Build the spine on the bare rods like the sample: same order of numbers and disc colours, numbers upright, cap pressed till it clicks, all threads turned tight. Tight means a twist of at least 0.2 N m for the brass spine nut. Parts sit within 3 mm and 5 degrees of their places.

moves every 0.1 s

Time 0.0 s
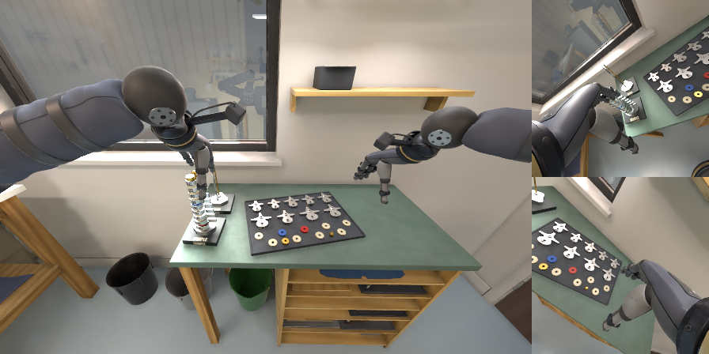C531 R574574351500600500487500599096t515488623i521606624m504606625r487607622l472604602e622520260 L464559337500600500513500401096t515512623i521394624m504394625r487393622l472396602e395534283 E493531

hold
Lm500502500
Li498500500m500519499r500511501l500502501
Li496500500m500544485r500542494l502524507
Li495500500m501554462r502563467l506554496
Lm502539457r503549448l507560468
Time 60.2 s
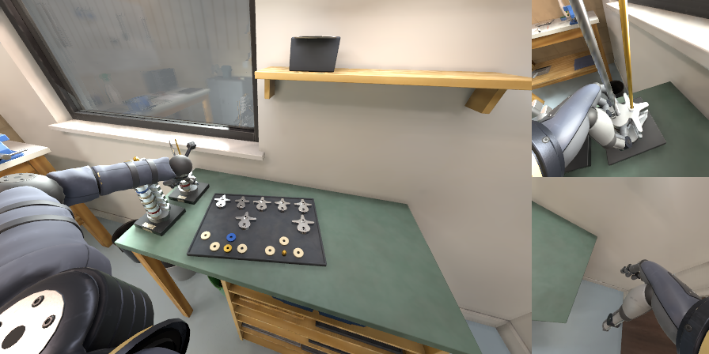C536 R636572280500600500551500586096t515488623i521606624m504606625r487607622l472604602e618517178 L410623401510589545597502475029t516484608i516424607m506455563r490457556l478458551e388560307 E530536

Lt499502500i500498500
Lt499503502i499497502
Lt499504504i499496504
Lt499506507i499494508m500500502r500502504l500501504
Lt500503505i500496506m500503506r500501503l500501503
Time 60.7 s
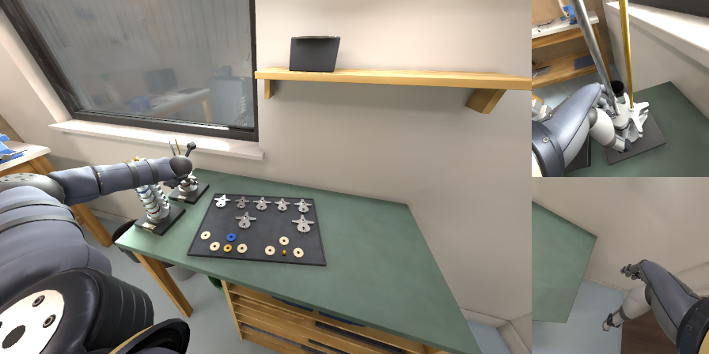C536 R636572280500600500551500586096t515488623i521606624m504606625r487607622l472604602e618517178 L410623401510589545597502475040t515490614i515417614m506455564r490458558l478459553e388560307 E530536

L501497499t500501502m500502510r500502506l501502505
L501489499m500502507r500501504l501501504
L501481497m500499506r500500504l500500503
L505480490499498499500m500499502r500500502l500500502
L512484481499496498500t501495493i500505492r500501503l500501502
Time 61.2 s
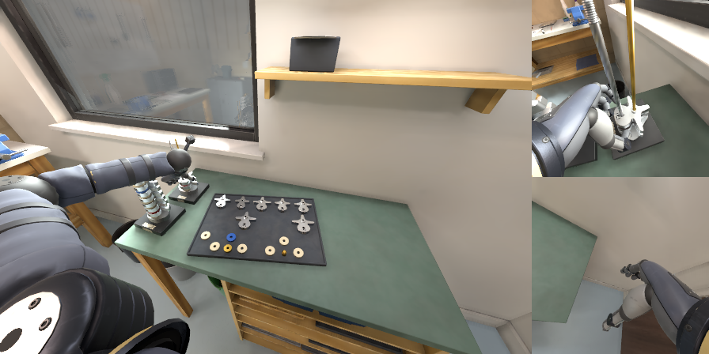C536 R636572280500600500551500586096t515488623i521606624m504606625r487607622l472604602e618517178 L412616398510589545597500477038t515490615i515417615m506456574r490459564l478461558e386560306 E530536

L519491475498494495500
L527499472497494493500t501496494i501504494
L539509472496494491500t501497497i501505498
L549517474495495489500t500499500i500501500
Re500500501 L553520476494495488500t500495499i500504499m500500499r500500499l501499499e515492520
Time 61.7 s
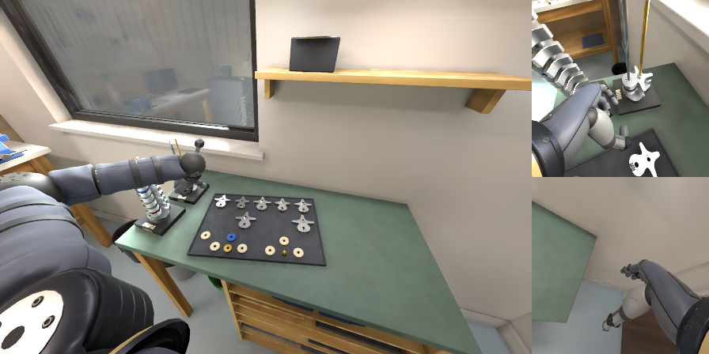C536 R636572280500600500551500586096t515488623i521606624m504606625r487607622l472604602e618517179 L429618384518589542598486487028t516484607i516424607m506456574r490460566l478461559e388559308 E530536

L554519476493495486500t500497499i500502500m500500501r500500501l501500500e517491520
L553511473492493483500t501496498i501504499m500500499r499500500e514493516
L552505467490492482500t500501500i500500501m500500501e511494512
L551498464490491484500
L550493463491490491500t500501500
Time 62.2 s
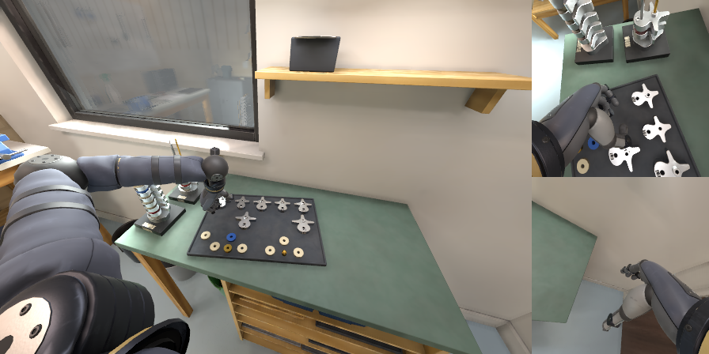C536 R636572280500600500551500586096t515488623i521606624m504606625r487607622l472604602e618517178 L459623368539586533591458505025t516481606i517426608m506456574r490460566l479461559e396555316 E530536

L550490462493490502500
L549491462495490512500t500499500e559482540
L546495464499490519500e574481541
L543500465501491522500e584486535
L543507464501491521500e591491526
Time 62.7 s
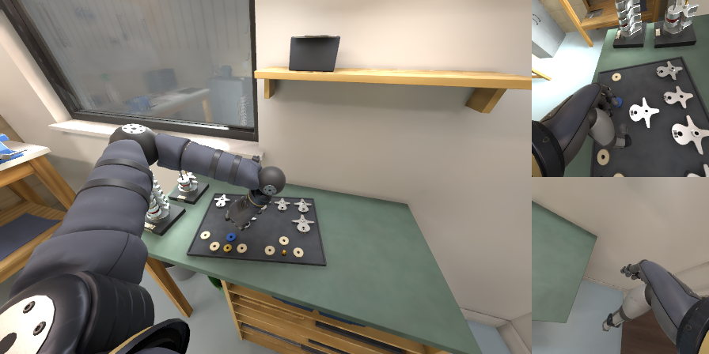C536 R636572280500600500551500586096t515488623i521606624m504606625r487607622l472604602e618517178 L485620346507594534595483526024t516480606i516426608m506456575r490460566l479461559e428547335 E530536

L542513465502491518500e590496515
L538520466502492513500e578507506
L532522469501494508500e563511499
L523519478500496503500e543504496
L514513487499497501500e523502497
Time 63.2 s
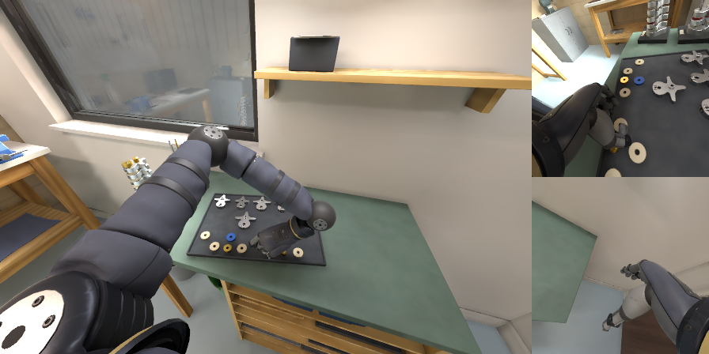C536 R636572280500600500551500586096t515488623i521606624m504606625r487607622l472604602e618517178 L501630331486592535593500537024t516480606i516426608m506456575r490460566l479461559e467549339 E530536

L506506494
L502502498
L500501499
hold
hold
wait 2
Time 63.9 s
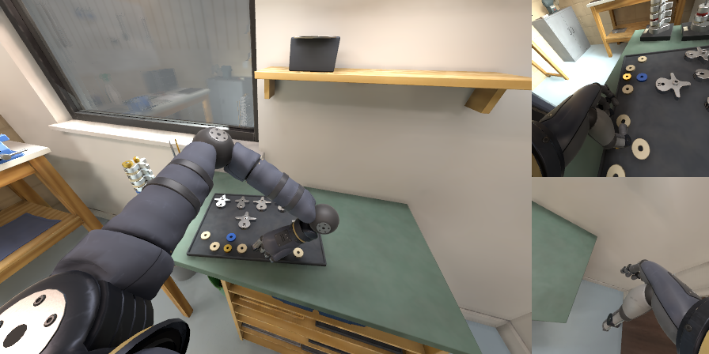C536 R636572280500600500551500586096t515488623i521606624m504606625r487607622l472604602e618517178 L502631329485593534593500538024t516480606i516426608m506456575r490460566l479461559e470550338 E530536

L500510499
L500519498
L500520499
L500515500t501497500i501505500
L500509500t502490500
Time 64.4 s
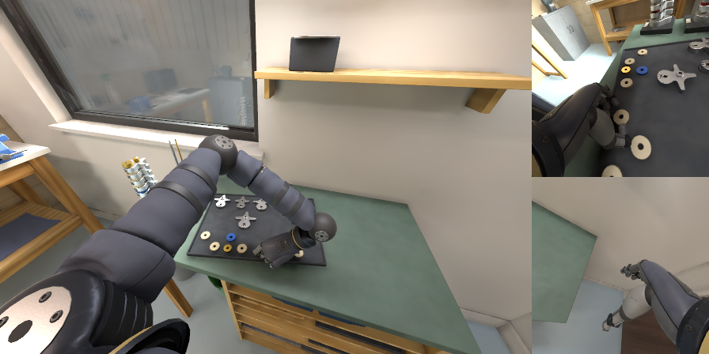C536 R636572280500600500551500586096t515488623i521606624m504606625r487607622l472604602e618517178 L502639329485593534592501538023t516480606i517427608m506456575r490460566l479461559e471555338 E530536

L500504500i500505500
L500501500t500498500i500505500
Lt499505500i500501500
Lt499502499i501503498m500500499
Lt500499499i501503498m500500497r500500497l500500498
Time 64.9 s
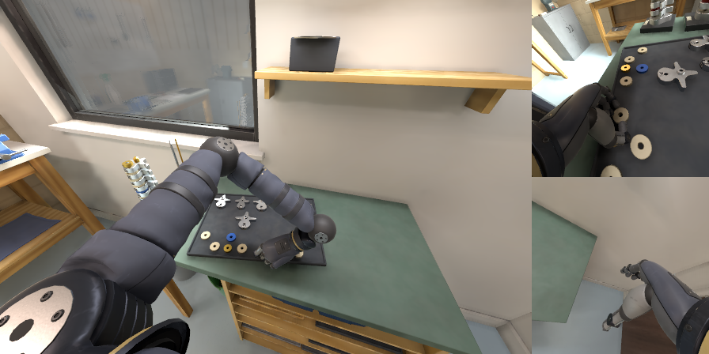C536 R636572280500600500551500586096t515488623i521606624m504606625r487607622l472604602e618517178 L502640329485593534593500538016t517476606i517433608m506456574r490460566l479461559e472555338 E530536

Lt501496498i501505498l501500497
Lt500496499i500505499m500500497r500500497
Lt500495499i501506499m500500497r500500497l501499497
Lt500494498i501507498m500500497
L500501500t500493497i501508497m500500497r500500497l500500498
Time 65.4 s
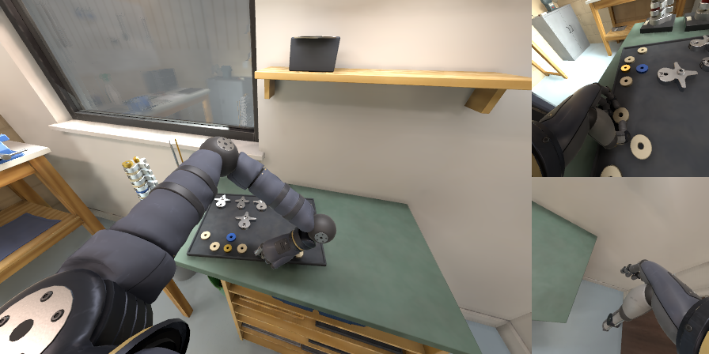C536 R636572280500600500551500586096t515488623i521606624m504606625r487607622l472604602e618517178 L502640329485593534593500538015t517475607i518434608m506456569r490460561l479460555e472555338 E530536

Lt500492497i501509497m500500497r500499497l500500498
L500499500
L500490500m500500497r500499498l500499498
L499481500
L498479502
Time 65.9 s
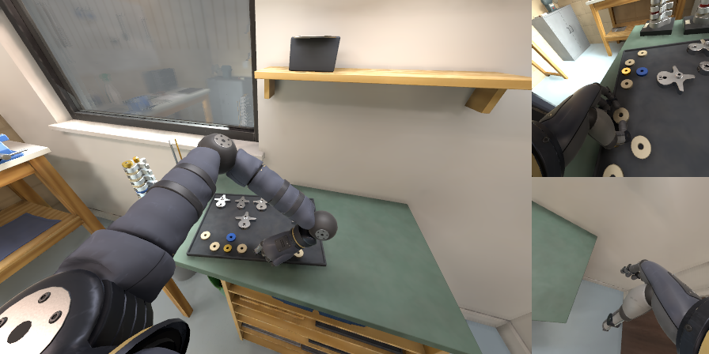C536 R636572280500600500551500586096t515488623i521606624m504606625r487607622l472604602e618517178 L502636329486593534593500538015t517475607i517434608m506456565r490459558l478460552e470553338 E530536

L496480506500501499500i502509496m500499498r500499499l500499499
L491478514500504499500
L485474524500506498500
L478468533499508495500r500499499
L473464539498510492500
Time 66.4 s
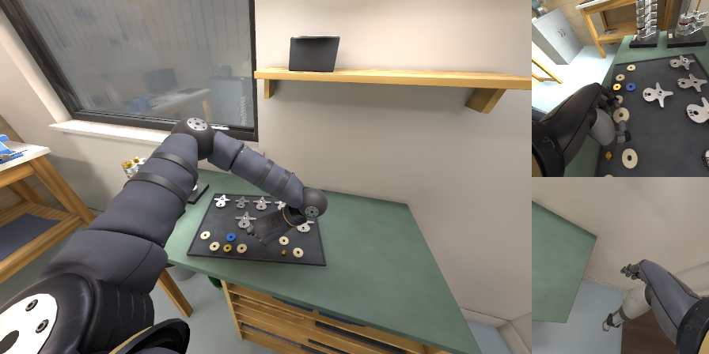C536 R636572280500600500551500586096t515488623i521606624m504606625r487607622l472604602e618517178 L496622339493594535595496530015t517475607i518434608m506455563r490458556l478459551e456543339 E530536

L469464542498511490500e435479491
L466465543498511489500e434483485
L465467544499511491500
L464469543500511494500
L463470543502510498500
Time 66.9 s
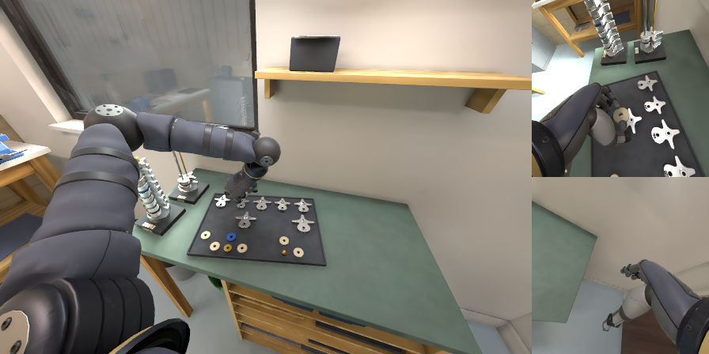C536 R636572280500600500551500586096t515488623i521606624m504606625r487607622l472604602e618517178 L479603362516594531597480510015t517474607i518434608m506455563r490458556l478459551e423536331 E530536

L462471542503510501500
L460471540504509504500
L459470537504509506500e478498486
L458469534504508508500
L456468531505508509500
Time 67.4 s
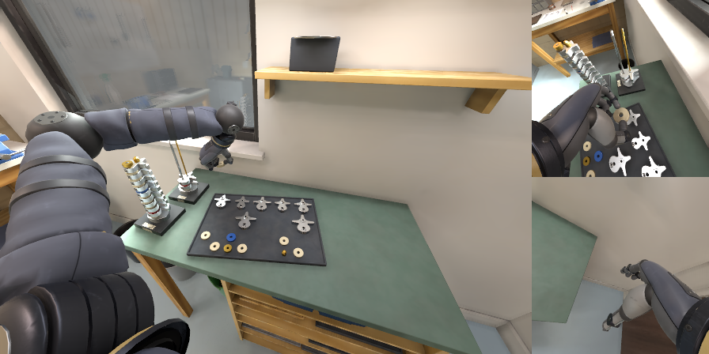C536 R636572280500600500551500586096t515488623i521606624m504606625r487607622l472604602e618517178 L456587383516593533599486492015t517474607i518434608m506455563r490458556l478459551e408537322 E530536

L453469527504507508500
L450470524503506507500
L446475521503506506500
L444481518502506505500
L446486515502505503500
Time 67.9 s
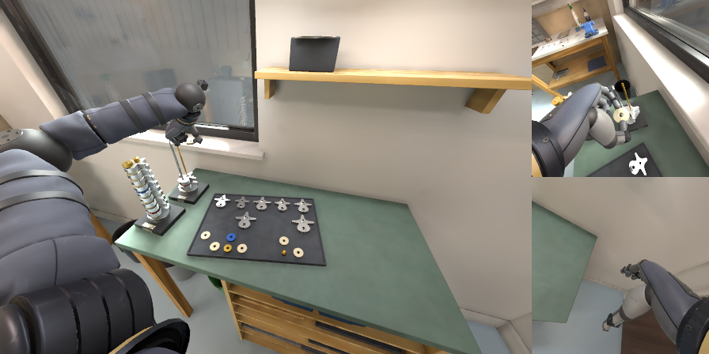C536 R636572280500600500551500586096t515488623i521606624m504606625r487607622l472604602e618517178 L428573396510593536598498479015t517474607i518434608m506455563r490458556l478459551e396543314 E530536

L450490512501504502500
L462495507501503502500
L475497504
L487498502
L496499501500500500500
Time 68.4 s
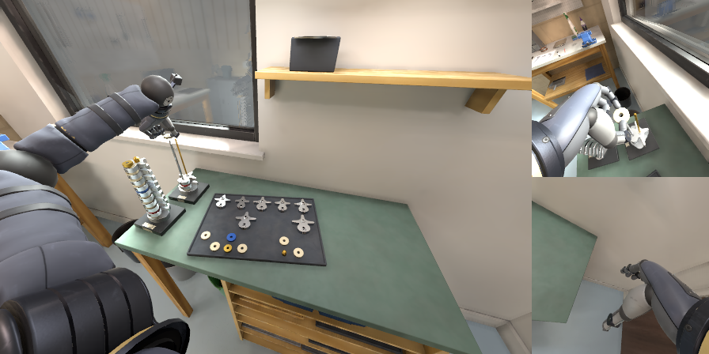C536 R636572280500600500551500586096t515488623i521606624m504606625r487607622l472604602e618517178 L410570400510593536597500474015t517474607i518434608m506455563r490458556l478459551e390549309 E530536

hold
hold
hold
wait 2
L501504499500500501500
L501508499500501502500
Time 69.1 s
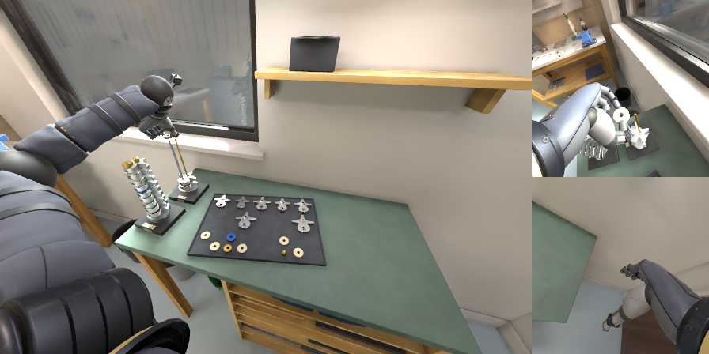C536 R636572280500600500551500586096t515488623i521606624m504606625r487607622l472604602e618517178 L410570400509593536597501474015t517474607i518434608m506455563r490458556l478459551e390549309 E530536

L500510499
L500511500
L500514500
L501517500
L500524500
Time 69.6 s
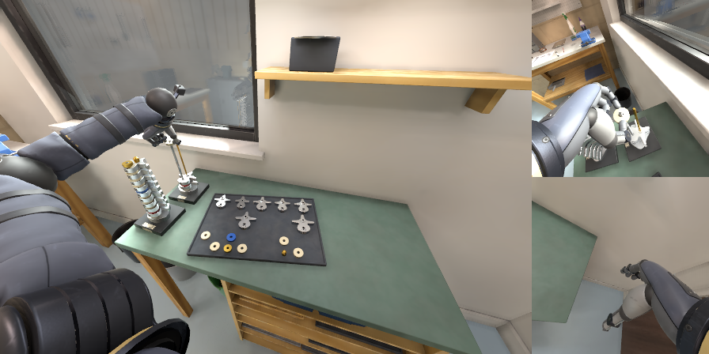C536 R636572280500600500551500586096t515488623i521606624m504606625r487607622l472604602e618517178 L410577400508593536596502473015t517474607i518434608m506455563r490458556l478459551e389552308 E530536

L500532500
L500540500
L500545500
L500548500
L500548500
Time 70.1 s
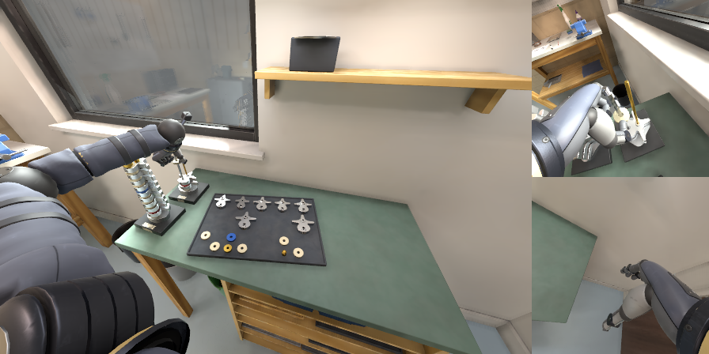C536 R636572280500600500551500586096t515488623i521606624m504606625r487607622l472604602e618517178 L410600400508593536596502474015t517474607i518434608m506455563r490458556l478459551e387556307 E530536

L500543500
L500537499
L500527499
L500518500t499494498i501508497r500499500
L500509500t499498499i500503499r500499500
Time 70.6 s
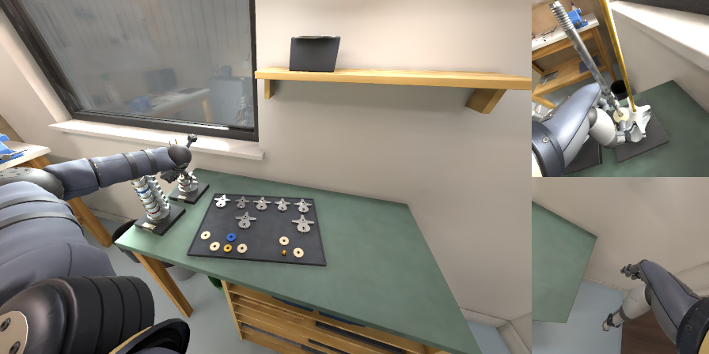C536 R636572280500600500551500586096t515488623i521606624m504606625r487607622l472604602e618517178 L410618399508593536596502473015t517474607i518434608m506455563r490457556l478459551e389557308 E530536

L500503500t500501500i500499500r500501500
Lt500503500i500498500r500501500
L500500500t500504501i500496500
Lt500507500i499492500m500501504r500501502l501501502
Lt500504499m500500506r500501506l501502505
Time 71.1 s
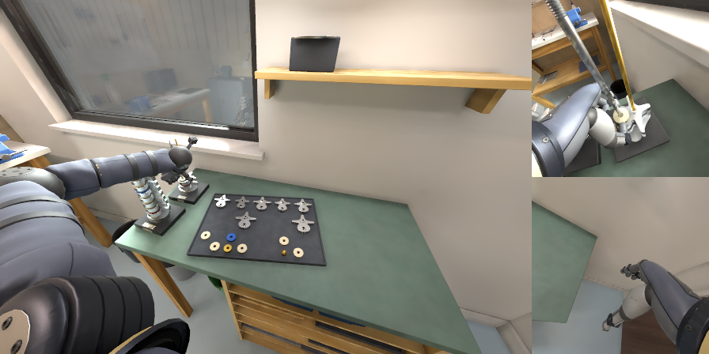C536 R636572280500600500551500586096t515488623i521606624m504606625r487607622l472604602e618517178 L410619400508593536596502473022t517479608i518429608m506456564r490458557l478459552e389557309 E530536

Li499496499m500500506l500501504
L500498499m500500506
L500493499m500501505r500500502l500500502
L502489498r500500502
L507491492m500500502
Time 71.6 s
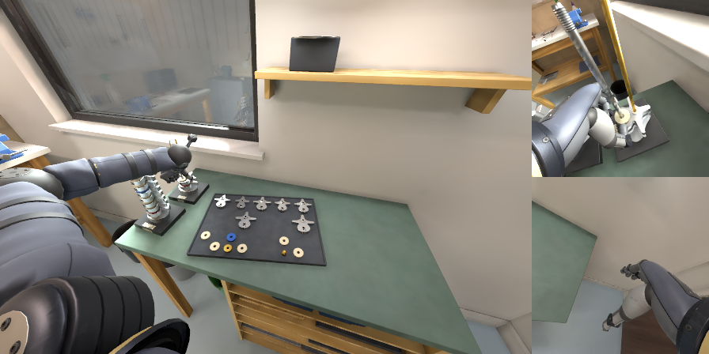C536 R636572280500600500551500586096t515488623i521606624m504606625r487607622l472604602e618517178 L410616399508593536596502473025t517481606i517425608m506457573r490459563l478461557e388557308 E530536

L513494483t498506504i498494504r500500502l500500502
L521494472500499500500t498507505i498493505
L528494464i499495504r500500502
L536495459r500501501l501500501
L543497458499499499500
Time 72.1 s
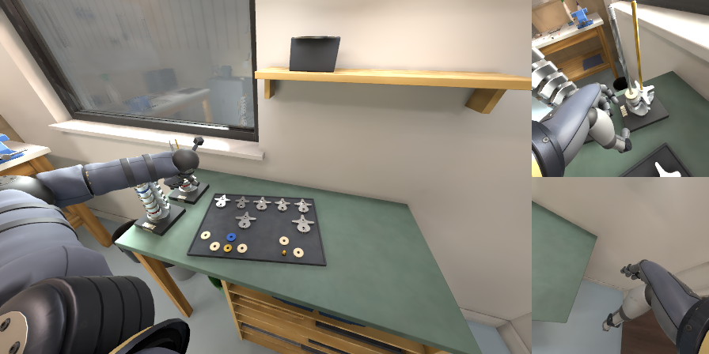C536 R636572280500600500551500586096t515488623i521606624m504606625r487607622l472604602e618517178 L423613384508593537597502474036t515488611i515418613m506456574r490459566l478461559e386559305 E530536

L548500462498499498500
L553503468498499498500
L556506474497498497500
L558507478495498496500
L559508481494498495500
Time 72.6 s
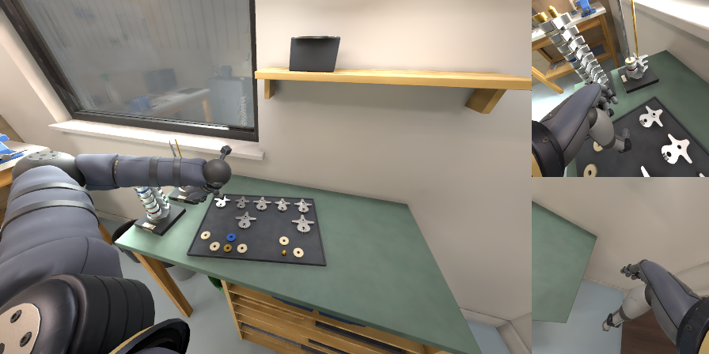C536 R636572280500600500551500586096t515488623i521606624m504606625r487607622l472604602e618517178 L448614368511593534597497477036t515488611i515418613m506456574r490460566l479461559e398552319 E530536

L560509484493497495500
L560510486494497495500
L560510487495497496500
L560510488498497498500e558495524
L561510489501497500500
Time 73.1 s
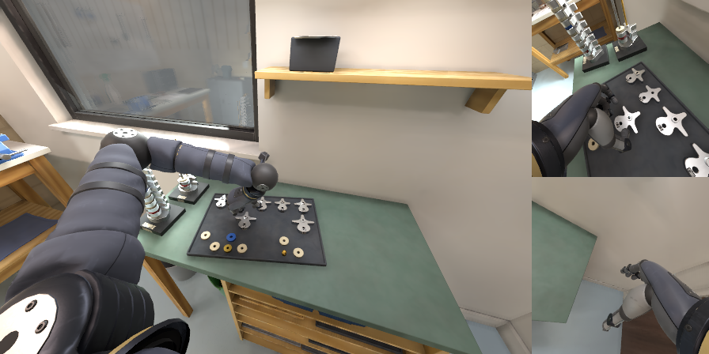C536 R636572280500600500551500586096t515488623i521606624m504606625r487607622l472604602e618517178 L481619359516595526598488483036t515488611i515418613m506456574r490460566l479461559e428549335 E530536

L561510489505497502500
L561511489508497504500e577501509
L561512490510497505500e583498500
L560512490509497504500e582498491
L555512490507497503500e570504486
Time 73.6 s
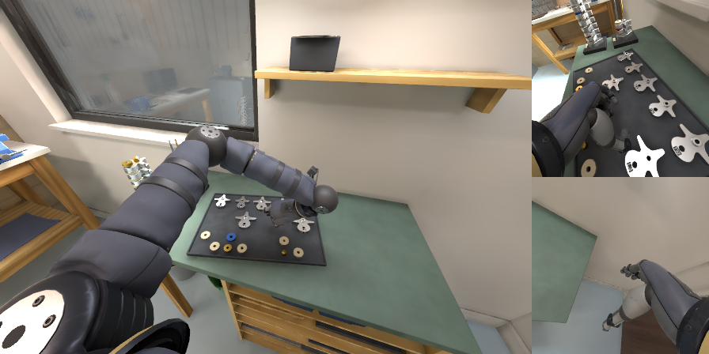C536 R636572280500600500551500586096t515488623i521606624m504606625r487607622l472604602e618517178 L517626354506591540599498490036t515488611i515418613m506456574r490460566l479461559e470549338 E530536

L546510491506498502500e554509485
L533509493503499501500e538510487
L521505496501499500500e520507492
L510502499
L503501500
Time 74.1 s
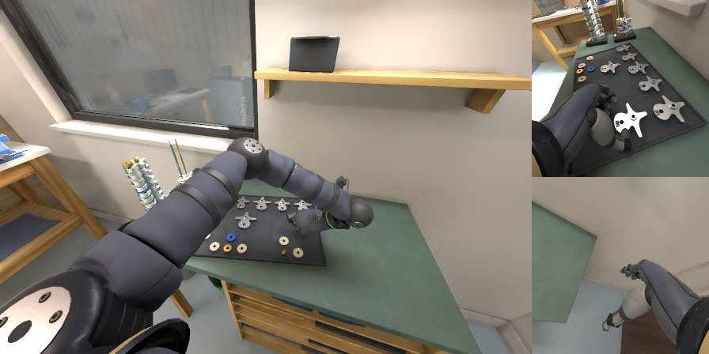C536 R636572280500600500551500586096t515488623i521606624m504606625r487607622l472604602e618517178 L533630351503589545600500493036t515488611i515418613m506456574r490460566l479461559e489553332 E530536

hold
hold
hold
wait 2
L500510499
L500520499
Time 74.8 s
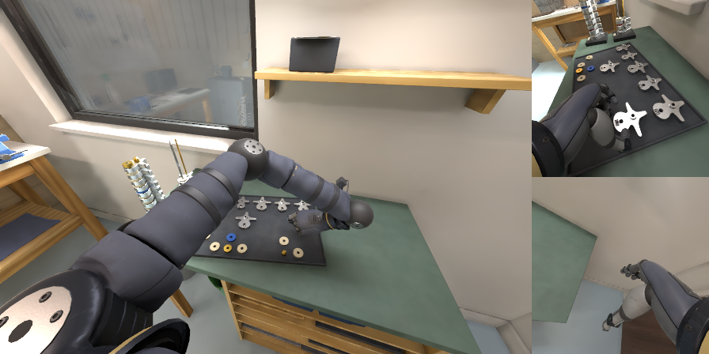C536 R636572280500600500551500586096t515488623i521606624m504606625r487607622l472604602e618517178 L534630351503589545600500493036t515488611i515418613m506456574r490460566l479461559e489554332 E530536

L500522499
L500517500t501497497i501503496
L500510500t500496500i500504500
L500505501t501497497i501502496
L499503501t502491497i501503497
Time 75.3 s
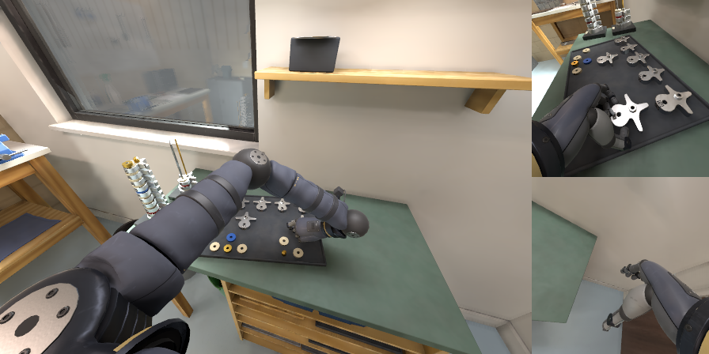C536 R636572280500600500551500586096t515488623i521606624m504606625r487607622l472604602e618517178 L534639351503589545600500493031t515485610i516422611m506456574r490460566l479461559e491559332 E530536

L499502501t501496499i500498500
L500502501t499499502i500502502m500500499r500500499l500500499
Lt499495501i500507500m500500497r500500497l500500497
Lt500490499i502512497m500500497
Li501509498m500500497r500500497l501500497
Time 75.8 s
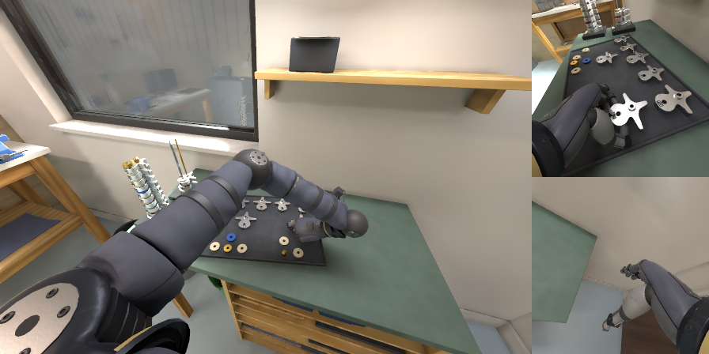C536 R636572280500600500551500586096t515488623i521606624m504606625r487607622l472604602e618517178 L534640352503589545600500493027t516482610i516425610m506456570r491460563l479461557e491560332 E530536

Lt500490497i501509497m500500497r500500497
Lm500500497l501499498
Lm500500497r500500497l500500498
Lm500500497l500500498
Lm500500497r499499497l500500498
Lt501488494i502511494m500500497l500499498
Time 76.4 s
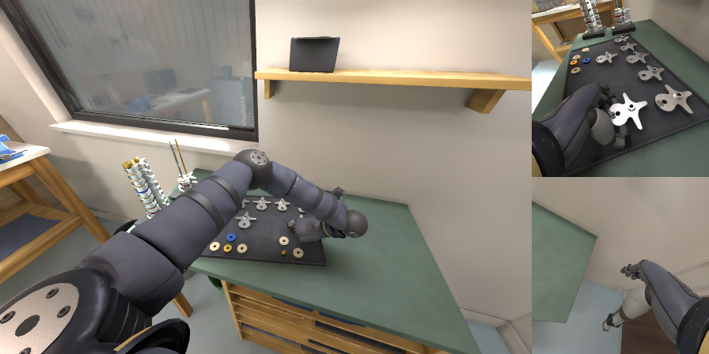C536 R636572280500600500551500586096t515488623i521606624m504606625r487607622l472604602e618517178 L534640352503589545600500493026t516482609i516425609m506456565r491460558l479460553e491560332 E530536

L500499500
L500489500
L499479500t501488496m500499499r500499499l500499499
L497476501
L495476502500501500500
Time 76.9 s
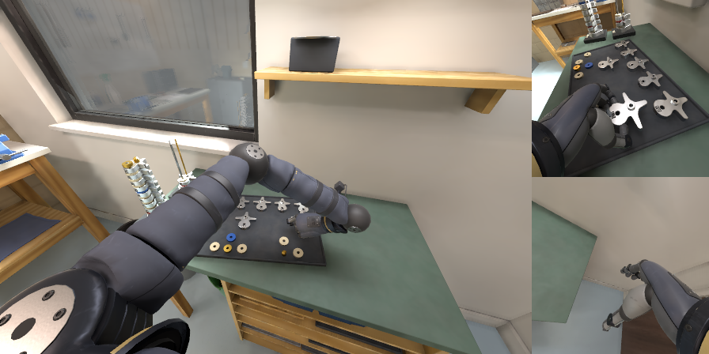C536 R636572280500600500551500586096t515488623i521606624m504606625r487607622l472604602e618517178 L533634352503589545600500492027t517481607i516425608m507455563r490459557l478459551e489555332 E530536

L487474506499502499500r500498499
L477470512498502498500
L467465517495503496500
L459461521492503494500
L454461523491503494500
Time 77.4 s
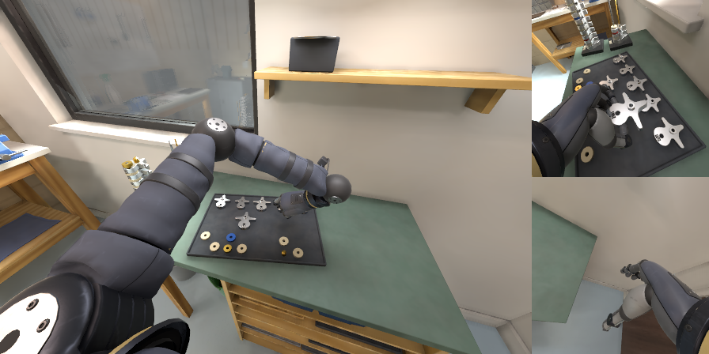C536 R636572280500600500551500586096t515488623i521606624m504606625r487607622l472604602e618517178 L519616359511592538599493488027t517481607i516425608m507454563r490457556l478458551e467542337 E530536

L453463524493504495500
L453465524497503497500
L452467523501503500500
L451469523504503502500e450487487
L450470523507502503500
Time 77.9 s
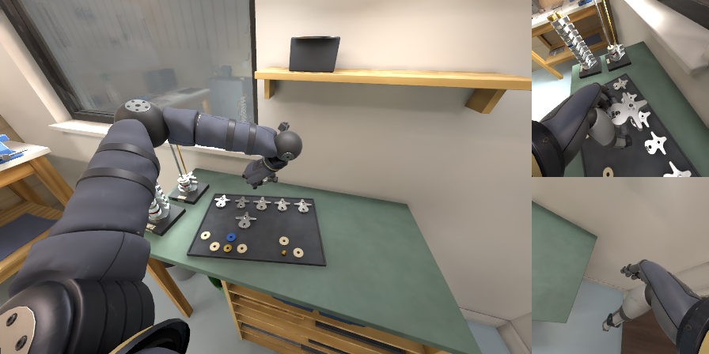C536 R636572280500600500551500586096t515488623i521606624m504606625r487607622l472604602e618517178 L493597371517593533598488481027t517481607i516425608m507454563r490457556l478458551e435534334 E530536

L450470522508502503500
L450471521509502504500
L449472521508502504500
L448472521507501503500
L447472520506501502500e461509478
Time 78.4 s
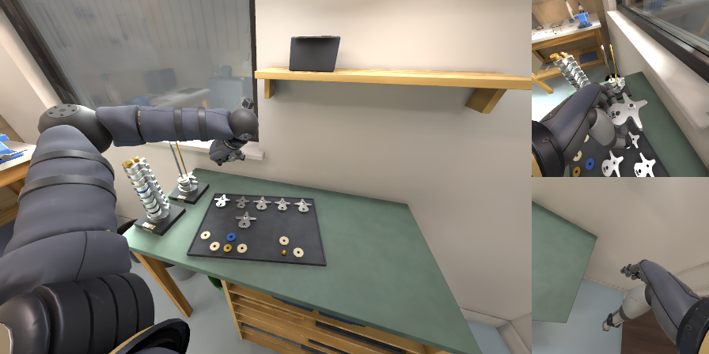C536 R636572280500600500551500586096t515488623i521606624m504606625r487607622l472604602e618517178 L465581384514588546597497476027t517481607i516425608m507454563r490457556l478458551e411535324 E530536

L447474520504501502500e464512478
L446478519503501501500e468516479
L444482519502501501500e470520479
L441487518e474522480
L441491518
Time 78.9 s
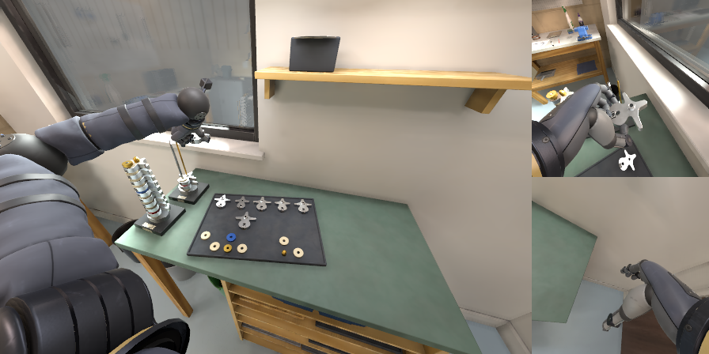C536 R636572280500600500551500586096t515488623i521606624m504606625r487607622l472604602e618517178 L435570394513586549597500474027t517481607i516425608m507454563r490457556l478458551e394544312 E530536

L445495516501500500500
L451497513
L463499509
L476500506501500501500t499489497
L488500504
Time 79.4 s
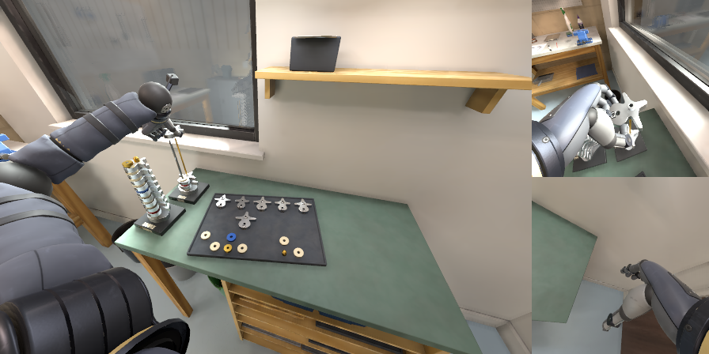C536 R636571280500600500551500586096t515488623i521606624m504606625r487607622l472604602e618517178 L411569401514586549596500474027t517481607i516425608m507454563r490457556l478458551e387553306 E530536

L496500501
L500499500
hold
hold
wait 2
L501504499496501501500
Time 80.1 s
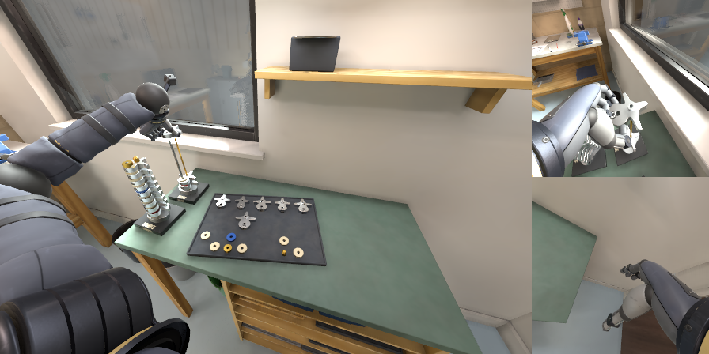C536 R636572280500600500551500586096t515488623i521606624m504606625r487607622l472604602e618517178 L410569401513586549596500474027t516482607i516425608m507454563r490457556l478458551e387554306 E530536

L502509499493502501500
L501510500495501501500
L500509500498500500500
L500508499
L500508499
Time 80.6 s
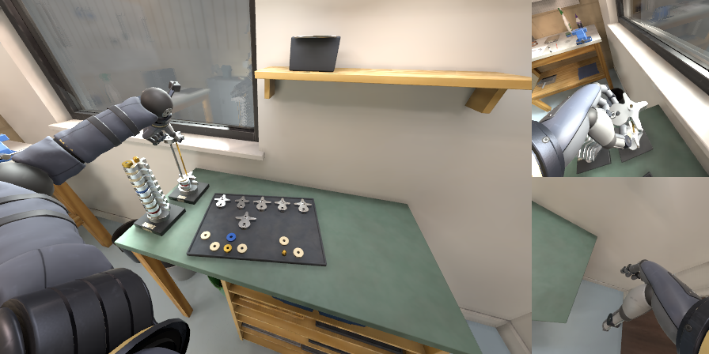C536 R636572280500600500551500586096t515488623i521606624m504606625r487607622l472604602e618517178 L410574401513589543596499472027t516482607i516425608m507454563r490457556l478458551e387553307 E530536

L500505500
hold
hold
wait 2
L500511499
L500524499
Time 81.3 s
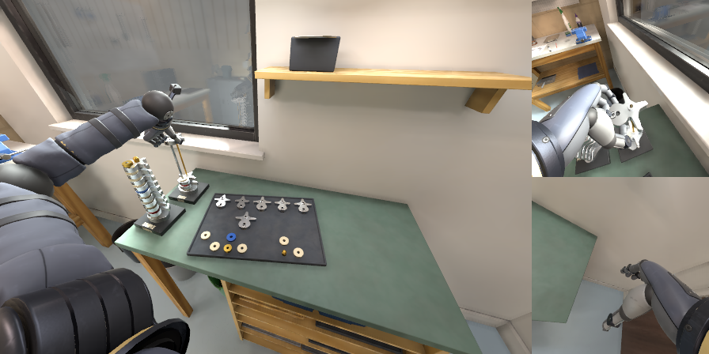C536 R636572280500600500551500586096t515488623i521606624m504606625r487607622l472604602e618517178 L410577401513589544596499473027t516482607i516425608m507454563r490457556l478458551e387554306 E530536

L500537500
L500545500
L500550500
L500550500
L501547499
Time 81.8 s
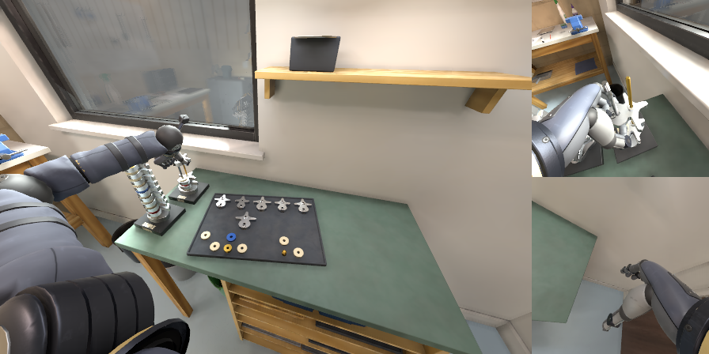C536 R636572280500600500551500586096t515488623i521606624m504606625r487607622l472604602e618517178 L410602401513589543596499473027t516482607i516425608m507454563r490457556l478458551e386559305 E530536

L501541499
L500530500
L500519500t501491498i501509497
L500509500t500497499i500503499
L500504500t500501500i500499500
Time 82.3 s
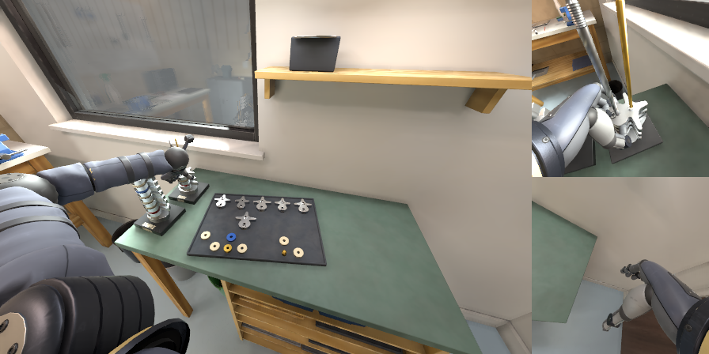C536 R636572280500600500551500586096t515488623i521606624m504606625r487607622l472604602e618517178 L410617401513589544596499473027t516482607i516425608m507454563r490457556l478458551e387559306 E530536

Lt499502501i500498500
Lt499503502i500497500
L500501500t499504503i499496502
Lt499506506i499494506m500502504r500502504l500502504
Lt500503503i499496505m500504507r500501504l500501503
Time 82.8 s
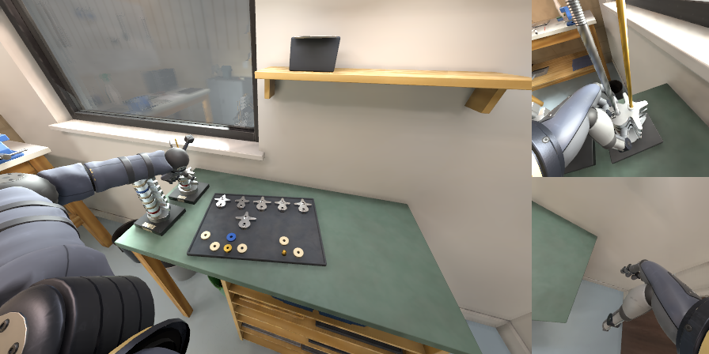C536 R636572280500600500551500586096t515488623i521606624m504606625r487607622l472604602e618517178 L410617401513589543596499472036t515488611i515419611m507455563r490458557l478459552e387559306 E530536

L500494500m500501508r500502507l501502506
L501487500m500500507
L503486496500499500500m500499507r500500503l500500503
L507489488500497500500t500499498i500503496m500500504r500500503l500500503
L516491477499495499500t501495494i501505494m500500501
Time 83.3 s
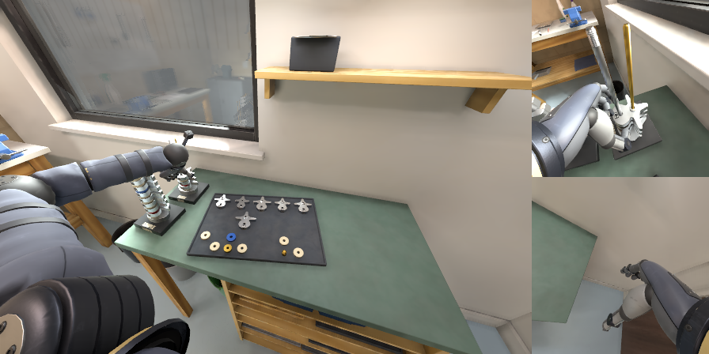C536 R636572280500600500551500586096t515488623i521606624m504606625r487607622l472604602e618517178 L412612398512589544597499474036t515488612i515418613m507457575r490459564l478461558e386559305 E530536

L524493467499492499500i501505495
L533499459498489497500t501496497i501505498
L541506455497487495500i500500499
L545511454496486494500t500495499i500504499m500500498r500500499l500500499
L546514455495486493500t500498500i500501500m500499500r500500501
